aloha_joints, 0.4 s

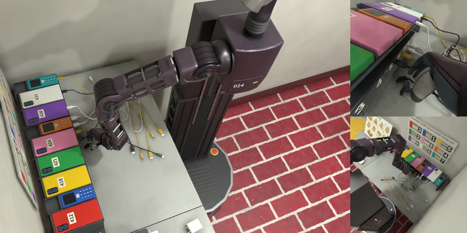R joints -8 76 -77 87 48 -55 -135, -1 -532 29, 4 -43 -90, -100 -9 0, 8, tips 14 26 91, 14 55 92, 5 37 66, -9 34 56, -18 33 49. Torso joints 840. Base. Camera 743 -590 1450, -47 26 -84, 31 94 12
[-0.135, 1.318, -1.338, 1.510, 0.833, -0.956, -2.356, 0.10, 0.014, 0.026, 0.091, 0.014, 0.055, 0.092, 0.005, 0.037, 0.066, -0.009, 0.034, 0.056, -0.018, 0.033, 0.049, 0.840, 0.000, 0.000, 0.000]

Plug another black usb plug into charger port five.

[-0.158, 1.406, -1.344, 1.768, 0.757, -1.054, -2.188, 0.08, 0.014, 0.026, 0.090, 0.014, 0.054, 0.092, 0.005, 0.037, 0.064, -0.009, 0.034, 0.056, -0.017, 0.033, 0.050, 0.840, 0.000, 0.000, 0.000]
